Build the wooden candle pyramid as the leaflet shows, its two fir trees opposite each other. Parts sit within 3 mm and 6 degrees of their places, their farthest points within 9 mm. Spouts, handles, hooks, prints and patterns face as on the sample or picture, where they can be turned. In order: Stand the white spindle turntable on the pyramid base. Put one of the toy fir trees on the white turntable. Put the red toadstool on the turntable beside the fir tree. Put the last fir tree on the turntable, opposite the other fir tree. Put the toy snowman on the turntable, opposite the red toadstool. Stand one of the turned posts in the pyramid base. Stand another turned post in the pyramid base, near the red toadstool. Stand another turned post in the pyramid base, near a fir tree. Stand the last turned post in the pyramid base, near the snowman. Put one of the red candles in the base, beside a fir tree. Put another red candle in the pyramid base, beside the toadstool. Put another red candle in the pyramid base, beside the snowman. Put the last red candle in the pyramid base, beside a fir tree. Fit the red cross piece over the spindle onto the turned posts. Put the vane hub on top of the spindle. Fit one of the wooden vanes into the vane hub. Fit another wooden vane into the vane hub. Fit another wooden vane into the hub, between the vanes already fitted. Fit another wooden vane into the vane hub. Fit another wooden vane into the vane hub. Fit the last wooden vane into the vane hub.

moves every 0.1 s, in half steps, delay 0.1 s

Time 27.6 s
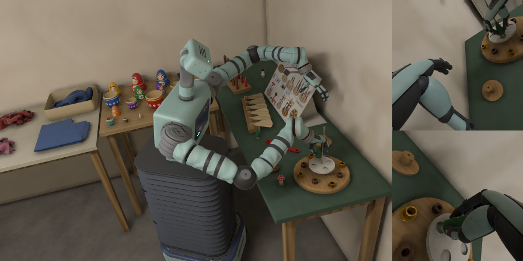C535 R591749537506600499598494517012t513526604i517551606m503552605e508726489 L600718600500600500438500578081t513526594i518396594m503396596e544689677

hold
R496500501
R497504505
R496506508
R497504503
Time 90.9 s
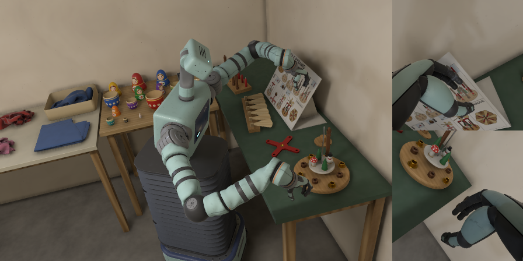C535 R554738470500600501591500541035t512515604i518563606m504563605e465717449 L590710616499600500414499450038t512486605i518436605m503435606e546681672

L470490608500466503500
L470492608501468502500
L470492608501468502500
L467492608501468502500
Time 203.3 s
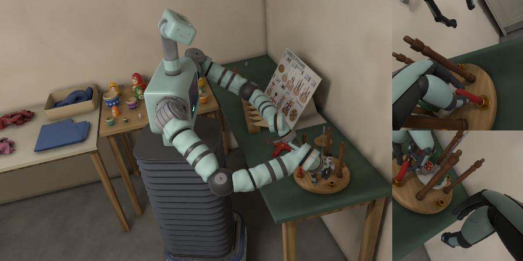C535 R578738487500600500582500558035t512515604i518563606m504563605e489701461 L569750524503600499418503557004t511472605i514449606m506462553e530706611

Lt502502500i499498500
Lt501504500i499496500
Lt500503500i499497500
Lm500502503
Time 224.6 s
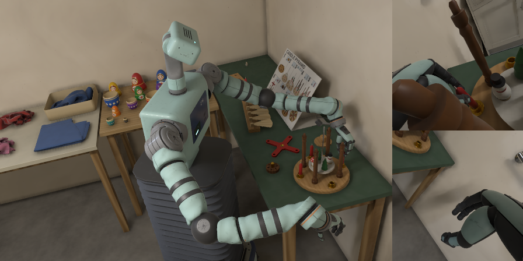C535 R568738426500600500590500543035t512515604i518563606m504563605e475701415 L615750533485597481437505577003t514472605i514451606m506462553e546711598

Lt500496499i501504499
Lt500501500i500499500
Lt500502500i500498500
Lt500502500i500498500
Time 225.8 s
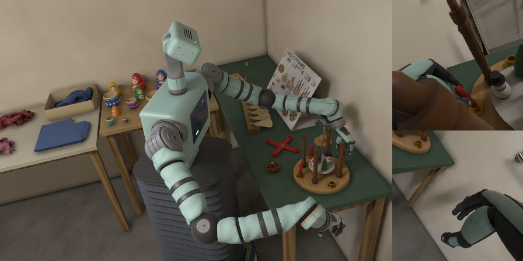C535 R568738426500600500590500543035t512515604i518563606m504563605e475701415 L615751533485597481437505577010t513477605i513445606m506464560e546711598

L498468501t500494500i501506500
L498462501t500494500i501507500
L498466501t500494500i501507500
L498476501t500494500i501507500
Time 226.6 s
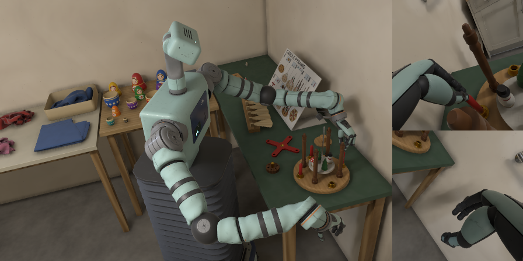C535 R568738426500600500590500543035t512515604i518563606m504563605e475701415 L616743533485597481437505577000t513467605i514456606m506464562e548708600

Lt502484493i503516493m500500497
Lt501487495i502512495
Lt501496499i501504499m500500497
Lt501497499m500500497
L497498500
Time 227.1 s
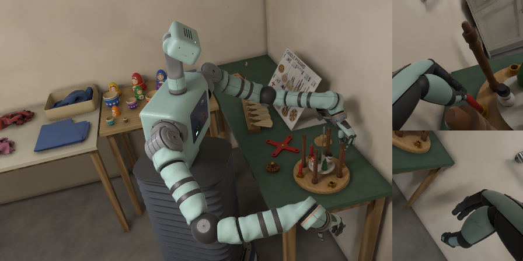C535 R568738426500600500590500543035t512515604i518563606m504563605e475701415 L616744533485597481437505577000t512465605i515457606m506464558e548708600

L497502500t501497498i500504498m500499498
L499506498m500499500
L500508500
L500510500t501492498i501506498m500500501
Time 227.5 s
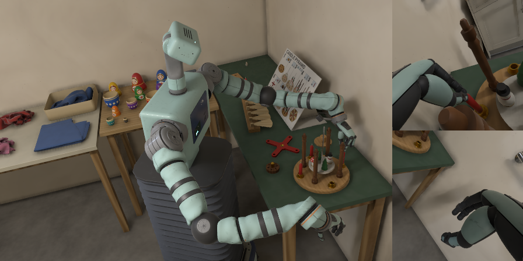C535 R568738426500600500590500543035t512515604i518563606m504563605e475701415 L616745533485597481437505577000t512467604i515459605m506463557e548708599

L498514501m500500501
L498518501t501491498
L500520503m500500501
L498522504
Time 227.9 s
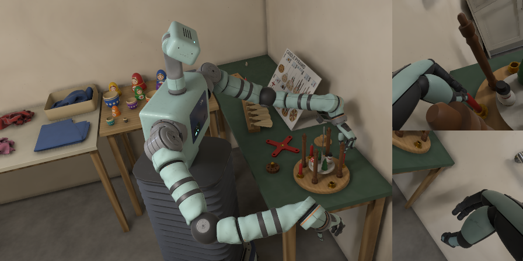C535 R567738426500600501590500543035t512515604i518563606m504563605e475701415 L616747533485597481437505577000t512466605i515459605m506463558e547709598

L498520504t501491497i500507497
L498518504
L498520504
hold
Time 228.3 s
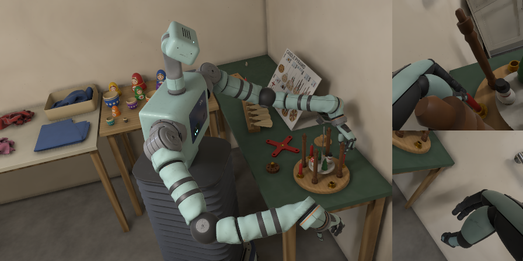C535 R567738426500600501590500543035t512515604i518563606m504563605e475701415 L616748533485597480437506577000t511466604i514459605m506463558e547709597

hold
L497520505
L494520508
hold
L495520509
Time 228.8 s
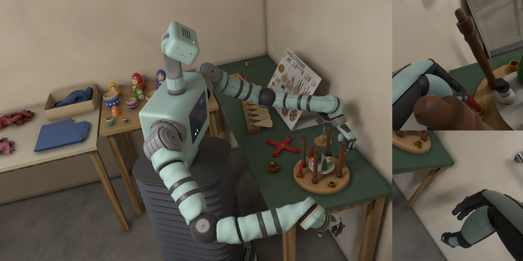C535 R567738426500600501590500543035t512515604i518563606m504563605e476701415 L616748533485597480437506577000t511466604i514458605m506463558e547709598

hold
L495520507
hold
hold
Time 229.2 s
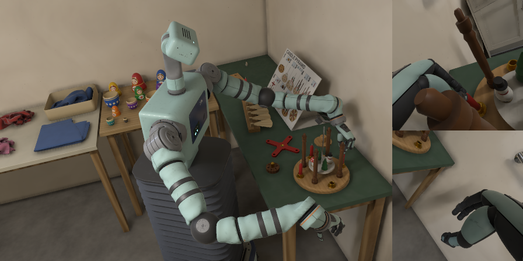C535 R567738426500600501590500543035t512515604i518563606m504563605e476701415 L615748533485597480437506577000t511466604i514458605m506463558e547710599

L497506503
L497494500t502493498i501506498
L497482500t500498499i500502499
L497470505t500503500i499496500m500500501
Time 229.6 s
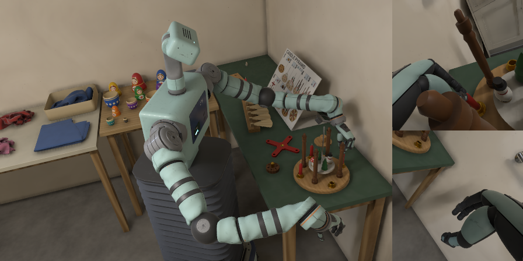C535 R568739426500600501590500543035t512515604i518563606m504563605e475702415 L616747533485597481437505577000t511466604i514458605m506463558e547709599

L493464526t501508500i499490500m500500503
L491464552t502513500i499485500
L490466579502492499500t501513500i499485500m500500503
L487466597503484497500
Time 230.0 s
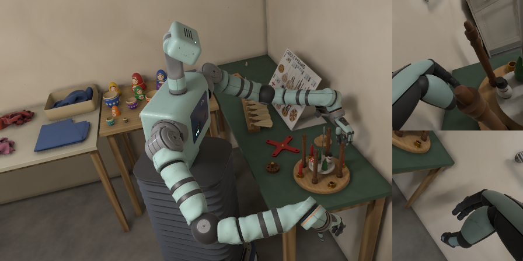C535 R568738426500600500590500543035t512515604i518563606m504563605e475701415 L615740541485597481436505577008t512475604i513447605m506463561e545708609

L483466605503476497500t500505500
L479468606505470496500
L475470604505468496500
L471472602505468496500e450486578
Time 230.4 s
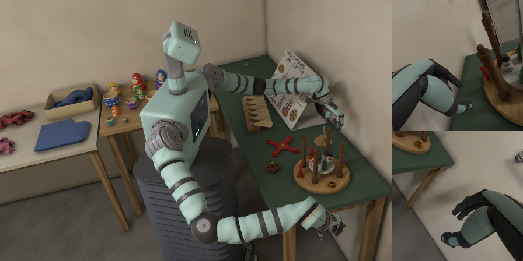C535 R568738426500600500590500543035t512515604i518563606m504563605e475701415 L611734564492598482422505563018t512482604i513440605m506463562e536706630

L469474604506470498500e446482573
L468476605506472498500e447476570
L465476602506472498500e441470567
L463478603506472498500e439466561
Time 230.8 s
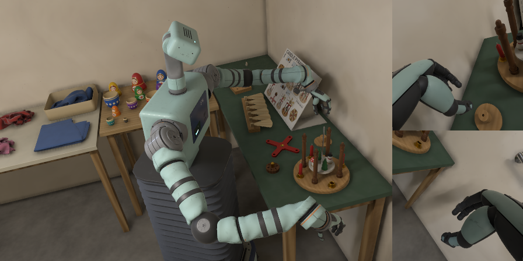C535 R568738426500600501590500543035t512515604i518563606m504563605e475701415 L605729584498599484412506546018t512482604i513440605m506463562e526702642

L461480603507472499500e435466556
L458482603507472499500
L458482603507472499500
L457484601507472499500
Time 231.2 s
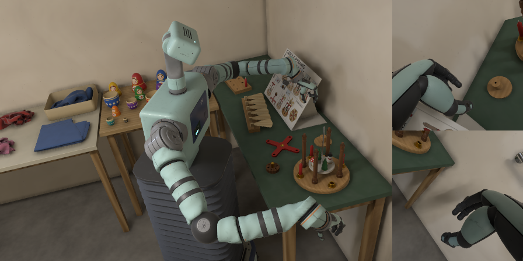C535 R568738426500600500590500543035t512515604i518563606m504563605e475701415 L596724609503599489403506524018t512482604i513440605m506463562e507693658

L455486600507472499500e429488528
L454488601506472501500
L452490602507472502500
L451492601508472501500
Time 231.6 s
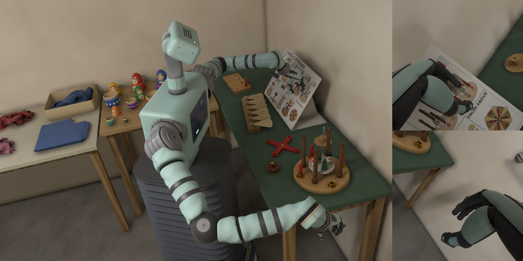C535 R568738426500600500590500543035t512515604i518563606m504563605e475701415 L587722631505600494400505504018t512482604i513440605m506463562e492690663

L448494600508472501500
L448494600507472502500
L447496602507472502500
L447500602507470502500e448512497
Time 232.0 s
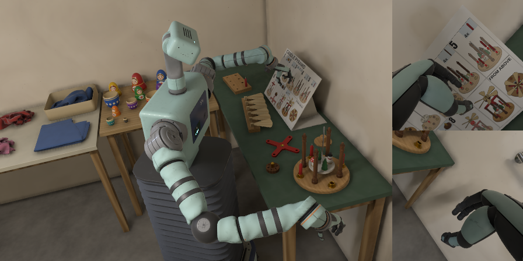C535 R568738426500600500590500543035t512515604i518563606m504563605e475701415 L576721652505600501401505484018t512482604i513440605m506463562e478691664

L447504602507470502500
L447504602507470502500
L447506602508468504500
L445510600508468504500
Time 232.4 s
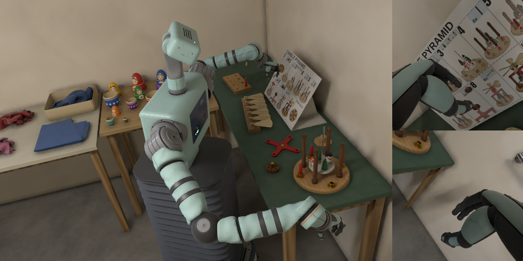C535 R568738426500600500590500543035t512515604i518563606m504563605e476702415 L565721674503600506407505464018t512482604i513440605m506463562e468692663

L445514600507468505500
L447516602507466505500
L448522600508464504500
L450526599507464505500
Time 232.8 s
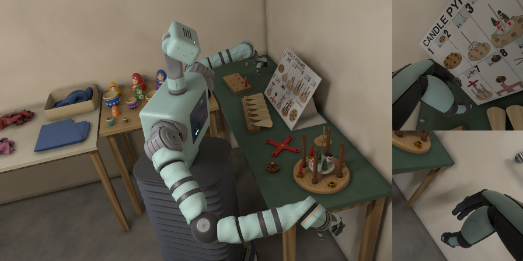C535 R568738426500600500590500543035t512515604i518563606m504563605e476702415 L555724693499599510416505445018t512482604i513440605m506463562e464693662

L451530598508462506500
L453534596508462506500
L454540595506464508500
L456548594505466506500
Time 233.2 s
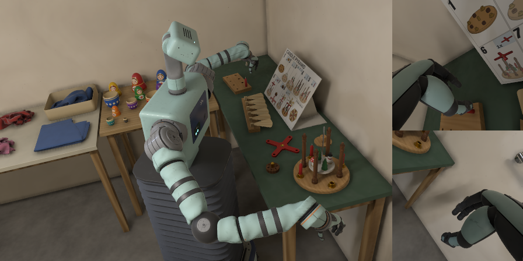C535 R568738426500600500590500543035t512515604i518563606m504563605e476702415 L544731717491599514436505423018t512482604i513440605m506463562e467694662

L461552587505472506500
L466552575504480505500
L472544554
L481530534
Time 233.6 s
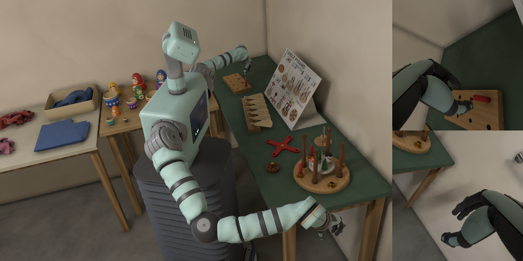C535 R568738426500600500590500543035t512515604i518563606m504563605e476702415 L537742734485598514451504413018t512482604i513440605m506463562e474696662

L487516516501498502500
hold
hold
hold
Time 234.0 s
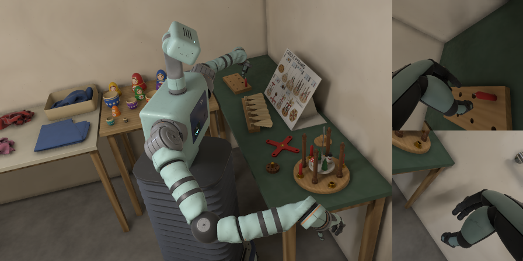C535 R568738426500600500590500543035t512515604i518563606m504563605e476702415 L535745738484598514452505413018t512482604i513440605m506463562e476697662

hold
hold
L499510498
L503522497
L503534497
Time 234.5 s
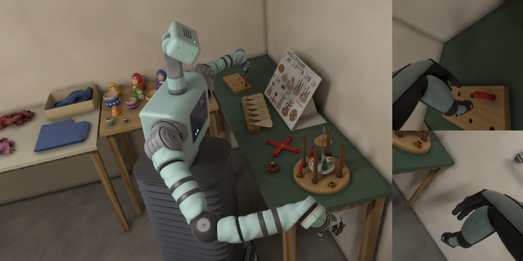C535 R568738426500600500590500543035t512515604i518563606m504563605e476702415 L536748738484598514452504413018t512482604i513440605m506463562e477698662

L499540498t500496500i500501500
L497536500t500494500i500504500
L497526500
L496512498t500495500i500504500
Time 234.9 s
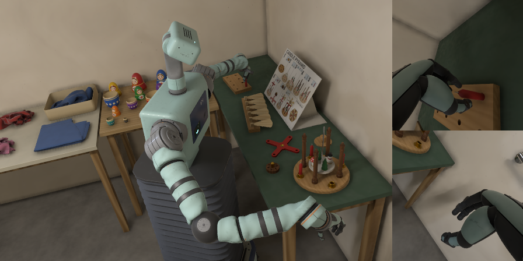C535 R568738426500600500590500543035t512515604i518563606m504563605e476702415 L536757738484598514452504413012t512478604i513443605m506463562e480702660

L499500498t500496500i500504500
Lt500496500i500504500
Lt500496500i500504500
Lt500496500i500504500
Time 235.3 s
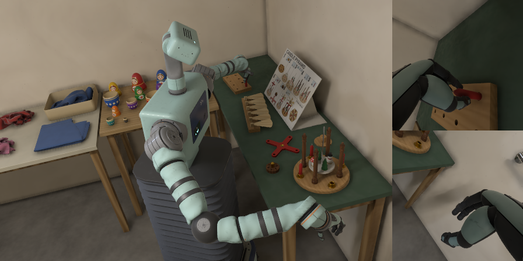C535 R568738426500600500590500543035t512515604i518563606m504563605e476702415 L536757738484598514452505413006t513473605i513447605m506463562e480702660

Lt500496500i500504500
Lt500499500i500501500
L497494500t501495498i501505498m500500499
L497488500t501491497i501509497m500500497
L497480497t501489496i502510496
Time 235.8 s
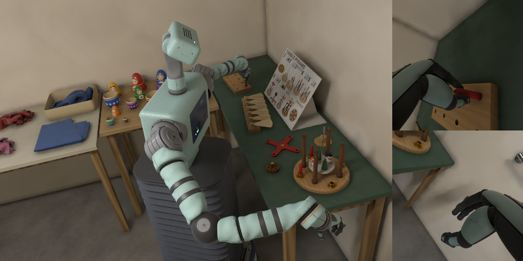C535 R568738426500600500590500543035t512515604i518563606m504563605e476702415 L536757738484598514452504413003t513471604i513449605m506463561e480702660

L497472497m500500497
L500464497m500500497
L513452487i501509497
L527442473m500500497
